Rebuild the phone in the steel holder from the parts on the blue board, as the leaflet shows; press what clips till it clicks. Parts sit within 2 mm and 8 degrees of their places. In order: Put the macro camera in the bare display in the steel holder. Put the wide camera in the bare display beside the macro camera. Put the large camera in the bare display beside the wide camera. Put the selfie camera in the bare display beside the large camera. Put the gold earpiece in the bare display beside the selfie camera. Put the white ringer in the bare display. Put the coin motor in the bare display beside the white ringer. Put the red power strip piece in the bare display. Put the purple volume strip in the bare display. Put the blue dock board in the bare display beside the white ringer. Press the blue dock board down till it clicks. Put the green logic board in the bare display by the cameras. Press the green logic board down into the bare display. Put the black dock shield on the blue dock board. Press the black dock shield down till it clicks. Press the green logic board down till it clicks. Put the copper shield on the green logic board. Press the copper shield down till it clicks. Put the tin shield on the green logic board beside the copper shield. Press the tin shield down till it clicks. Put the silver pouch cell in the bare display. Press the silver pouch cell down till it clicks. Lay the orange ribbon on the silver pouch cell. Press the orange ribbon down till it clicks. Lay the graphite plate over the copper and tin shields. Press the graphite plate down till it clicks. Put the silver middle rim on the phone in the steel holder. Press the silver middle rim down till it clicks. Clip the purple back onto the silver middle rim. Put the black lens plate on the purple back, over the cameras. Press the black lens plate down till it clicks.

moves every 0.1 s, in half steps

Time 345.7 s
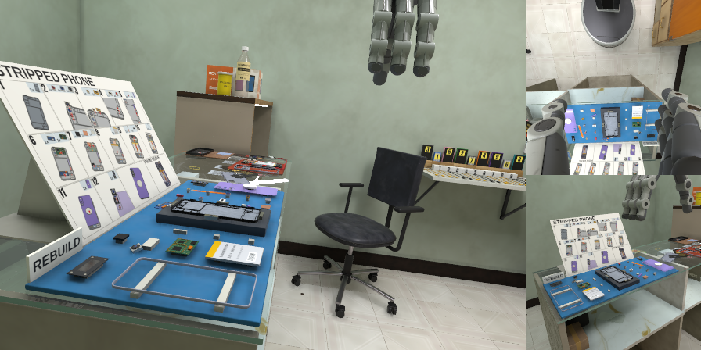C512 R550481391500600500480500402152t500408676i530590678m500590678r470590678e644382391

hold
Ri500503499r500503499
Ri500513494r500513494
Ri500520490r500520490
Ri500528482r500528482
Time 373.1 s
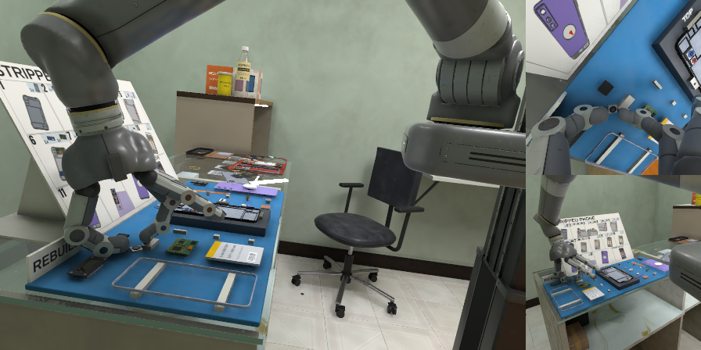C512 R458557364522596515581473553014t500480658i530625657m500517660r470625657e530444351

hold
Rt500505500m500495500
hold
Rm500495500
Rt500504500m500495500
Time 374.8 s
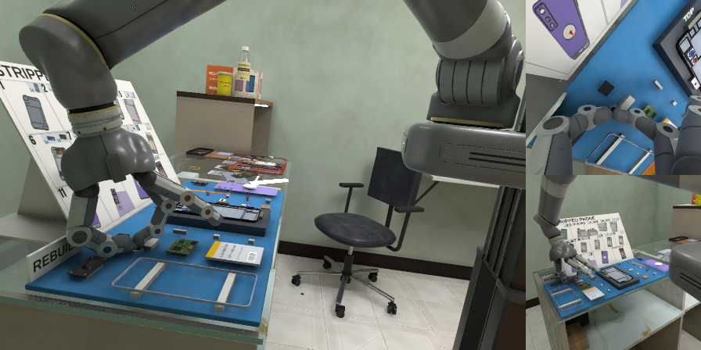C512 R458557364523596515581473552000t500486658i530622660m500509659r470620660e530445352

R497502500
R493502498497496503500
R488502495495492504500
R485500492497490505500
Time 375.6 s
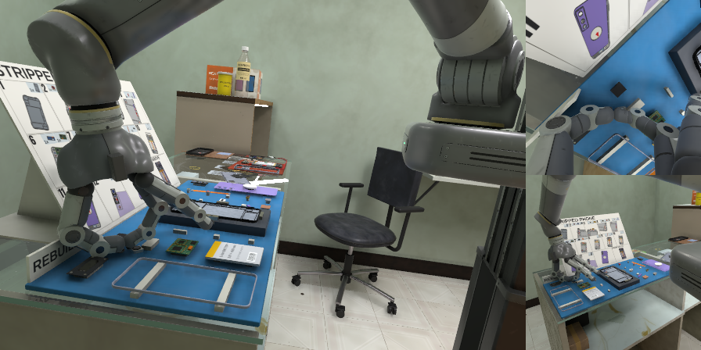C512 R455557362515598512576481562000t500489657i530622660m500509660r470620661e531442352

R485502494500496500500t500499500
hold
R492502496502500496500
hold
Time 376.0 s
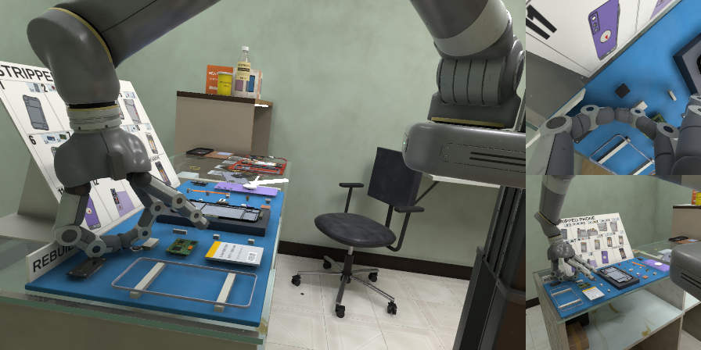C512 R453557362513598512574482565000t500490657i530622660m500510660r470620661e531442352

hold
R497498500500502497500m500498499
R501492502500502500500
R507486502498500501500
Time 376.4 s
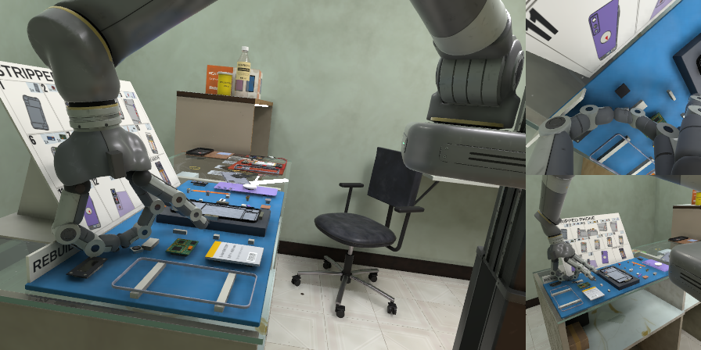C512 R453557362513599511574483565000t500489658i530622660m500509660r470620661e531441352

R512482505495500504500
R514482507494500505500t500498500i500501499m500501500r500502499
R514482507494500505500t500495500i500502498m500505500r500503498
R511486504495502504500t500493500i500503497m500508500r500504497
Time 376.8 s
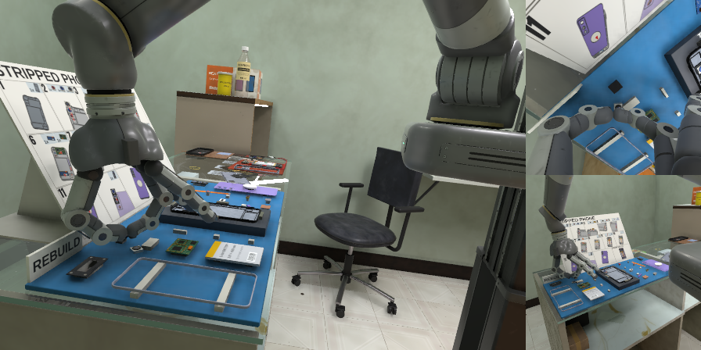C512 R456553363509599507575489565000t500486658i530622660m500510660r470622659e535433353

R508490504498502504500
R504494502i500504496m500505500r500502498
hold
Ri500504496
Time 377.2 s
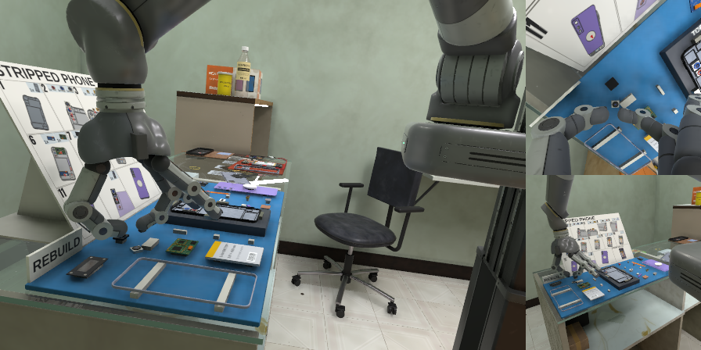C512 R457551363507600506575491565013t500481658i530622660m500517660r470624657e536431353

Ri500503497
R501500502
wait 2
Ri500503497
R500498500498498501500
R502494496497494500500
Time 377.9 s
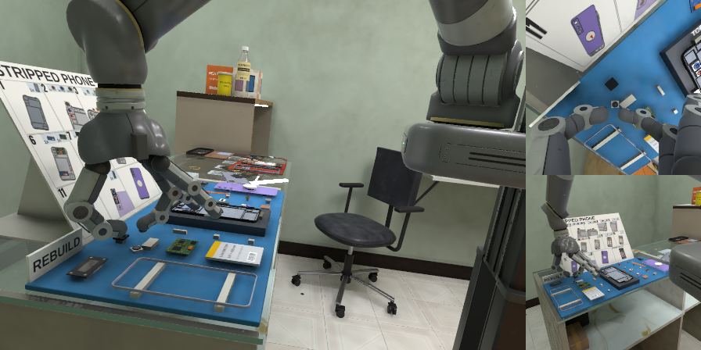C512 R457551363507600506575491565014t500480658i530620661m500517660r470624657e536431353

R507488489494486499500i500503497
R514480470486464502500
R526476453477442504500i500503497
R533478439470426499500i500503497
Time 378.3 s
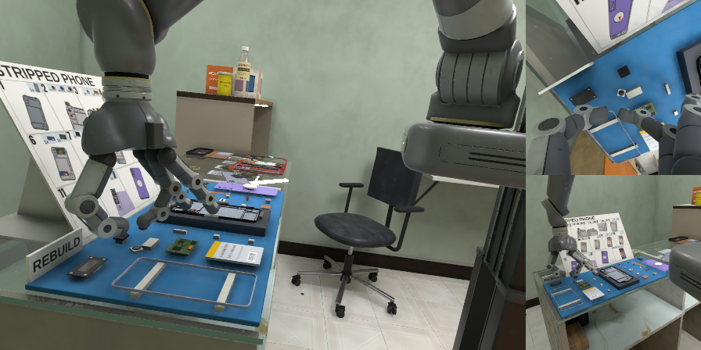C512 R460548356505600497555500584014t500480658i530619662m500517660r470624657e538423358

R533484433468416493500i500503497
R528492437471420490500i500503497
R524498444475430489500
R519500458481446490500
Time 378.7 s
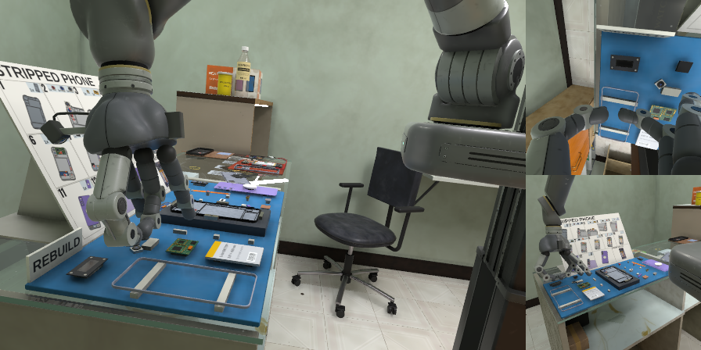C512 R467545342518597483499518598014t500480658i530616664m500518660r470624657e534420367

R514500470487464490500
R507500484492480494500
R502500493496492495500i500506495
R502500499499498498500
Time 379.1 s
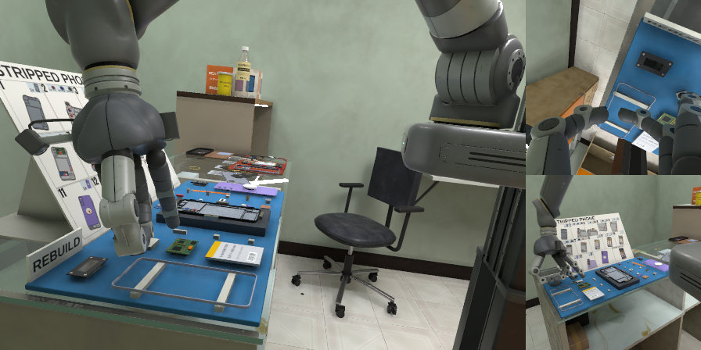C512 R469545338526595481482524595014t500480658i530616665m500518660r470624657e530423369

hold
R502500499500500500500i500505496
Ri500505496
R500500500i500505496
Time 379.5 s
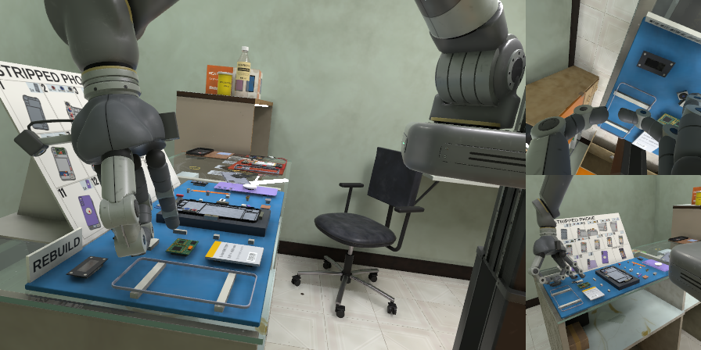C512 R469545338526595481482525595014t500480658i530620661m500518660r470624657e530423369

Ri500504496
hold
hold
R500504500
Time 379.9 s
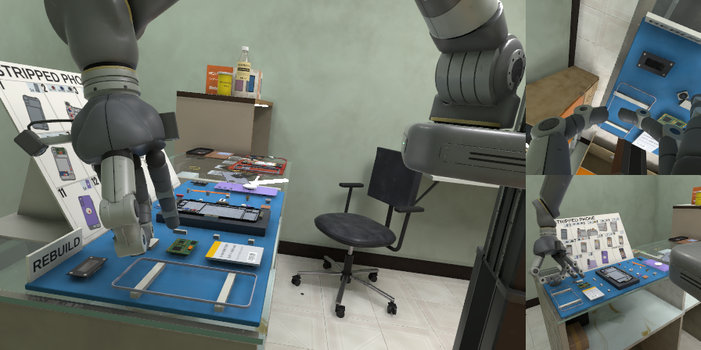C512 R469545338526595481482525595014t500480658i530624657m500518660r470624657e530423369

R500508500
R501512502
R500514503
R498512501
